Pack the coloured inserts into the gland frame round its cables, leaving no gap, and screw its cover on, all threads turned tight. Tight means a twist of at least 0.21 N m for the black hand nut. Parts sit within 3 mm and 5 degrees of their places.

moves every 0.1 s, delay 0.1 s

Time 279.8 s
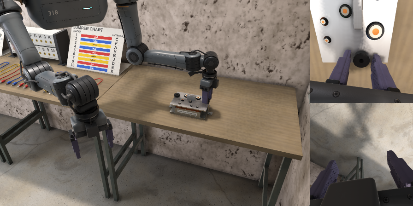C533 R447644400500600500410500456094e388610465 L559679525500600500544500590039e473625553

L500500500500445500500
L500500500500446500500
L500500500500446500500
L500500500500446500500
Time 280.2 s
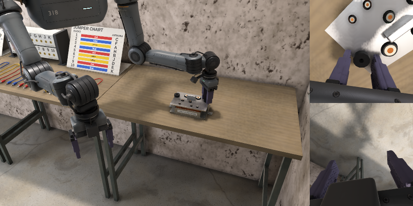C533 R448644400500600500410500456094e388610465 L559679525501600500461500592039e476625554

L500500500500446500500
L500500500500448500500e517497502
L500500500500465500500
L501500500500487500500
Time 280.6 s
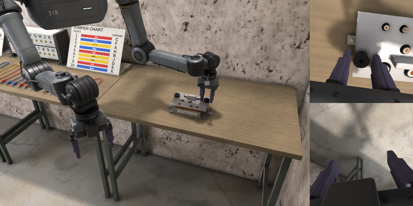C533 R447644400500600500410500456094e388610465 L559679525501600500406500534039e482624554

L499500500500498501500
hold
hold
L500500500500500500461
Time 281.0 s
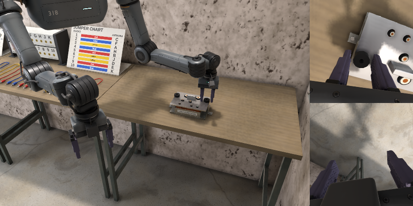C533 R448644400500600500410500456094e388610465 L559679525500600500403500523039e484623555

hold
hold
hold
hold
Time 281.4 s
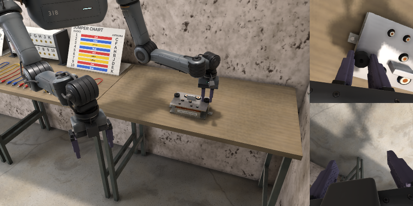C533 R447644400500600500410500456094e388610465 L559679525500600500403500522027e484623555

hold
L501500500500502500500
L501500500500519500500
L501500500500541500500
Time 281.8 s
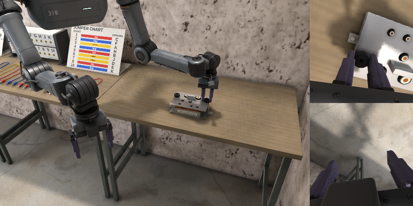C533 R447644400500600500410500456094e388610465 L559679525500600500404500527027e484623555

L501500500500552500500
L501500500500555500500
L501500500500555500500
L501500500500554500500
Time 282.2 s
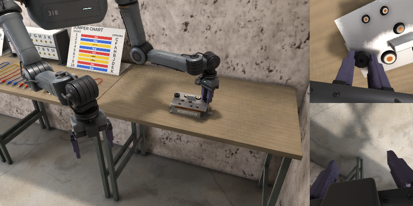C533 R447644400500600500410500456094e388610465 L559679525500600500452500588027e479624554

L501500500500554500500
L501500500500555500500
L501500500500554500500
L501500500500554500500
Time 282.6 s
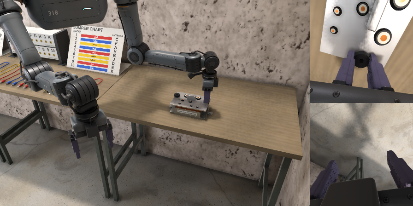C533 R447644400500600500410500456094e388610465 L559679525500600500533500594027e474625553

L501500500500555500500
L501500500500555500500
L501500500500554500500
L501500500500554500500
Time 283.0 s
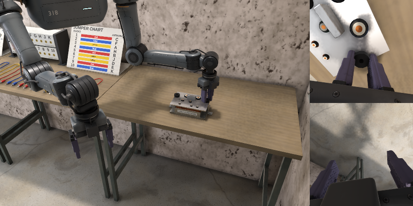C533 R447644400500600500410500456094e388610465 L559679525500600500592500538027e472625552

L501500500500554500500
L501500500500554500500
L501500500500554500500
L501500500500554500500
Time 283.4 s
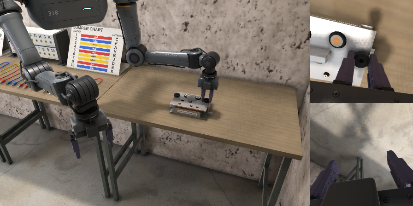C533 R447644400500600500410500456094e388610465 L559679525500600500591500458027e472625549

L500500500500500500500
hold
hold
hold
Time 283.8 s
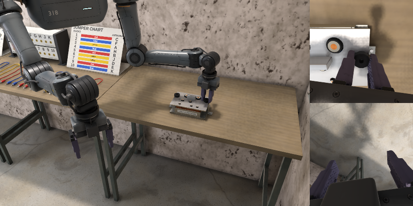C533 R448644400500600500410500456094e388610465 L559679525500600500585500447027e473625548

hold
L500500500500500500500
L500500500500511500500
L500500500500524500500
L500500500500500500500
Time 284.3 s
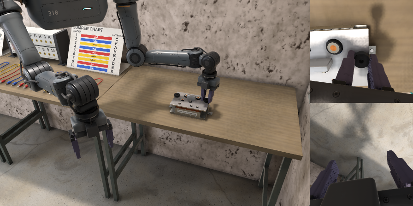C533 R448644400500600500410500456094e388610465 L559679525500600500579500439027e473625548

hold
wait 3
L500500500500498500515
hold
hold
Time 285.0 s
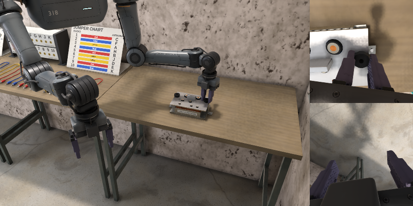C533 R447644400500600500410500456094e388610465 L559679525500600500581500442027e473625548

hold
hold
hold
hold
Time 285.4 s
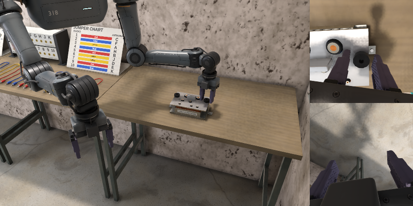C533 R448644400500600500410500456094e388610465 L559679525500600500582500443042e473625548

L501489500
L501473500
L500463500
L499462500
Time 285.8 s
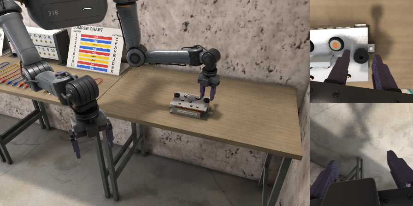C533 R447644400500600500410500456094e388610465 L559673525500600500582500443042e473625546

L500462500
L501462500
L500472500
L500488500
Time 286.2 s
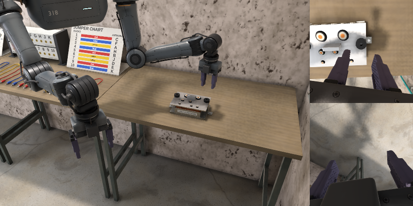C533 R448644400500600500410500456094e388610465 L559656525500600500582500443042e474624539

R500500500
hold
hold
hold
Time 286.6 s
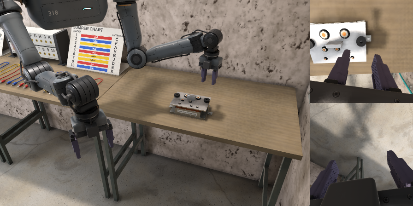C533 R448644400500600500410500456094e388610465 L559653525500600500582500443042e475623538

hold
hold
hold
hold
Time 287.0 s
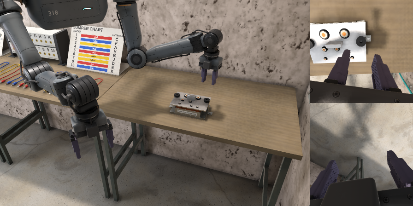C533 R448643400500600500410500456094e388610465 L559653525500600500582500443042e475623538

hold
hold
hold
hold
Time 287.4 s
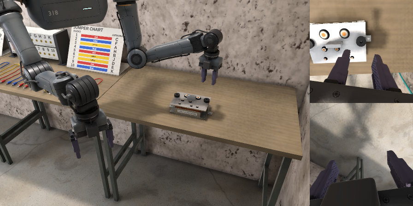C533 R448643400500600500410500456094e388610465 L559653525500600500582500443042e475623538

done
